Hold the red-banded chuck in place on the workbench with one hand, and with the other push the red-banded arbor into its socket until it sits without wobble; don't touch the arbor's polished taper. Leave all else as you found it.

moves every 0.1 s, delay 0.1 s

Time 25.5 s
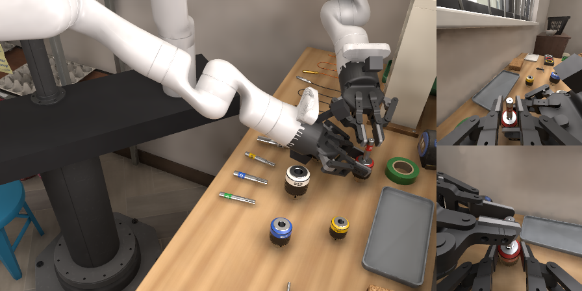C541 R571643402589544486485500401035e430573422 L572628404501534406400500499012e551525474

hold
hold
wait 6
R499508500500500501500 L500499499
R497514500500500502500
R497515500 L500498499
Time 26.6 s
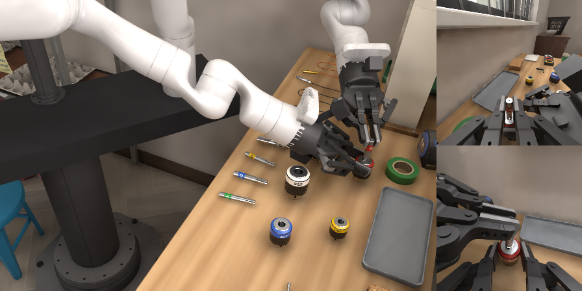C541 R571643402589544487485500401035e430573423 L572628404501534406400500499011e551525473

L500497499499500499500
hold
R496514500
R498508500500500501500 L500498499
R499502500500500500500 L500499500
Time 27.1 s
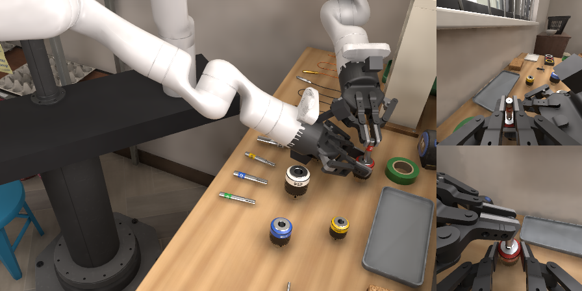C541 R571643402589544486485500401035e430573422 L572628404501534406400501499011e551525473

R499500500 L500500500
L500500500500500501500
hold
hold
R501500501500500500513 L501500501500500500513
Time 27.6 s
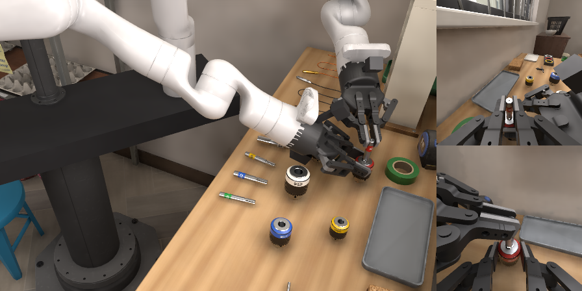C541 R570643402589544486485500401035e429573422 L572628403501534406400500499011e551525473

hold
hold
hold
hold
hold
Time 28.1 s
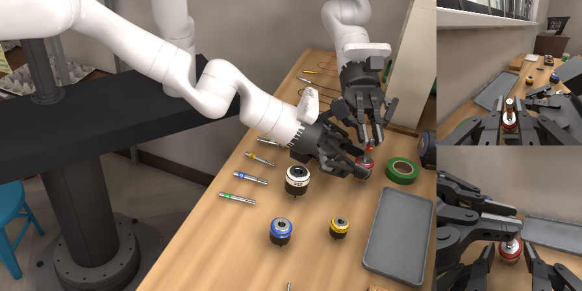C541 R571643403589544486485500401048e430573423 L572628404500534406400500499024e551525474

hold
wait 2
R499499500 L499499501
R497497500 L499498504
R492493500 L500494509
R488488501 L501490515
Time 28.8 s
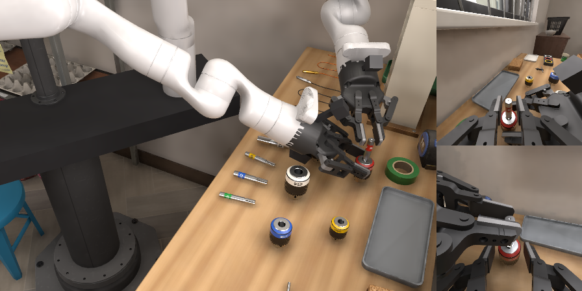C541 R570642402589544486485500401048e429569419 L572627405500534406400500499024e550524475

R484484503 L500485518
R482480504 L500483521e491487511
R479477504 L499477521
R478476504 L500472520
R480478503 L500473516
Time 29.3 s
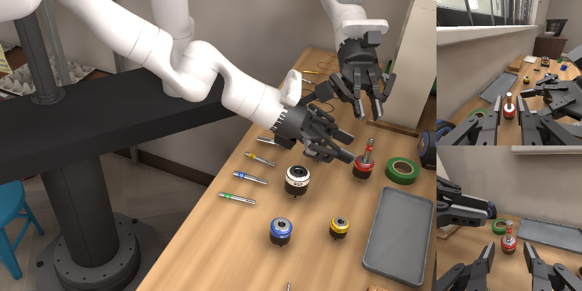C541 R560631404589543486485500401048e422552409 L571617416501534406400500499024e543515482

R484483502 L500479512
R490491500 L500488506
L501496503
hold
hold
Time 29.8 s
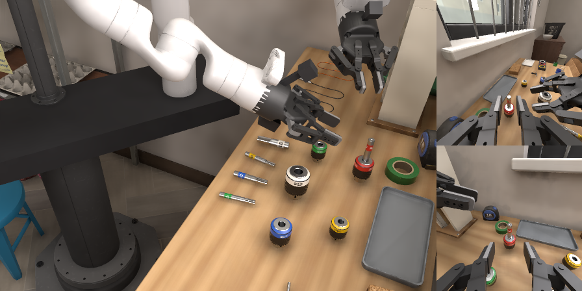C541 R554625405589544486485500401048e419545408 L572610420501535406400500499024e539511485

hold
hold
hold
hold
hold
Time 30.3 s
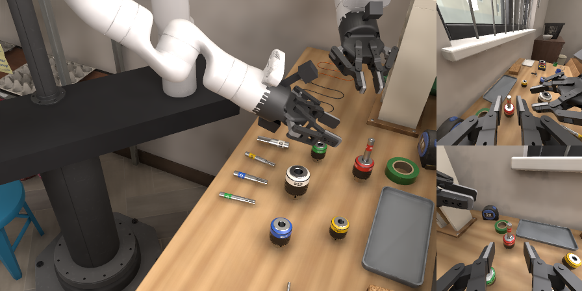C541 R554625405589544486485500401048e419545408 L572610420501535406400500499024e539511485

hold
hold
hold
hold
hold
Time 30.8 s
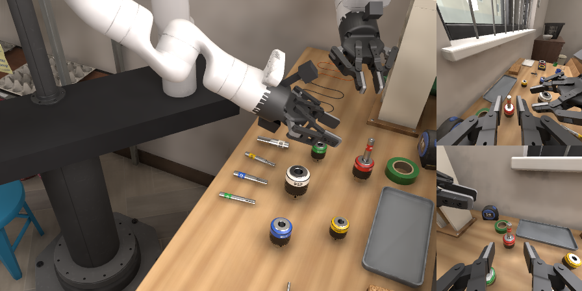C541 R554625405589544486485500401048e419545408 L572610420500534406400500499024e539511485

done
